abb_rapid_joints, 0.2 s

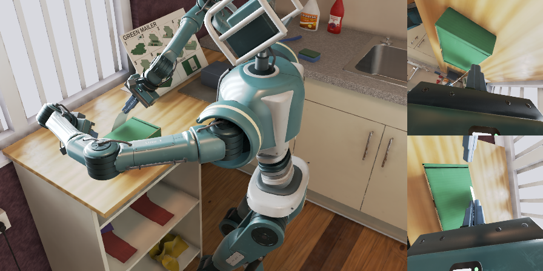R joints 119 15 -114 110 -110 55 20, 486 36 1065, 59 24 -77, 81 -15 57, 0. L joints 90 41 -93 69 -47 75 -64, 546 156 1018, -12 -67 -74, 99 1 -16, 0. Torso joints 416. Base. Camera -248 1047 1832, 33 -74 -59, -92 -40 -1
T_ROB_R: MoveAbsJ [119.4,15.0,-113.9,110.4,-110.4,55.0,20.4], vmax, fine, tool0;
T_ROB_R: g_MoveTo 0.2;
T_ROB_L: MoveAbsJ [89.8,41.2,-93.4,69.5,-47.4,75.2,-64.4], vmax, fine, tool0;
T_ROB_L: g_MoveTo 0.0;
Set_torso [416.3];
Set_base [0.0,0.0,0.0];

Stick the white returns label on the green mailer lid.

T_ROB_R: MoveAbsJ [118.7,14.7,-114.3,111.8,-112.4,55.4,22.7], vmax, fine, tool0;
T_ROB_R: g_MoveTo 0.5;
T_ROB_L: MoveAbsJ [89.5,39.8,-93.3,71.5,-48.2,72.7,-61.9], vmax, fine, tool0;
Set_base [0.1,0.0,0.0];
